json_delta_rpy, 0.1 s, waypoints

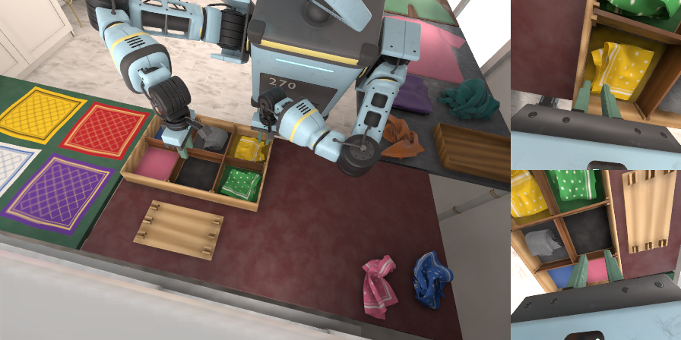R 419 -289 203, 1 1 -100, 100 -1 1, 30. L 215 -73 74, 0 -1 -100, 1 -100 1, 20. Base. Camera 785 -43 793, -51 -4 -86, -22 97 9

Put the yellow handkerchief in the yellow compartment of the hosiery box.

{"right": {"position": {"x": -0.5, "y": 0.6, "z": 0.0}}, "left": {"position": {"x": -0.5, "y": 2.3, "z": 25.6}, "rotation": {"roll": -3.0, "pitch": 0.0, "yaw": 0.0}}, "base": {"forward": -0.6, "left": -0.3, "turn_left": 0.0}}
